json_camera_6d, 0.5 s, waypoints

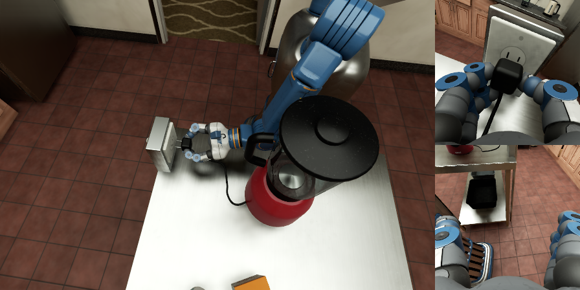R 37 -635 928, -24 97 0, -96 -24 15, 115, tips 0 -72 116, 15 70 117, -15 70 117. L -77 -2 696, -98 13 17, -11 -99 13, 22, tips 0 22 114, 17 -23 117, -16 -22 116. Camera 725, 2 -46 -89
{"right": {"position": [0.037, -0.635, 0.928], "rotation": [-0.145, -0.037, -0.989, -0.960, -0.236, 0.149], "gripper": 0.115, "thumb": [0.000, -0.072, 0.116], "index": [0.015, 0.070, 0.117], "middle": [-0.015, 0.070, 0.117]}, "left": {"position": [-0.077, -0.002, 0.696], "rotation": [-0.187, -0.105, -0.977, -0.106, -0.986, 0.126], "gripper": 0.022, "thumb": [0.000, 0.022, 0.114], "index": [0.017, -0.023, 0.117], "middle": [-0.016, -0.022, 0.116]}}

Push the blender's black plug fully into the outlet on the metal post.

{"right": {"position": [0.037, -0.635, 0.928], "rotation": [-0.145, -0.037, -0.989, -0.960, -0.236, 0.149], "gripper": 0.115, "thumb": [0.000, -0.072, 0.116], "index": [0.015, 0.070, 0.117], "middle": [-0.015, 0.070, 0.117]}, "left": {"position": [-0.089, -0.004, 0.696], "rotation": [-0.184, -0.104, -0.977, -0.102, -0.987, 0.124], "gripper": 0.008, "thumb": [0.001, 0.003, 0.102], "index": [0.005, 0.001, 0.101], "middle": [-0.009, -0.012, 0.111]}}
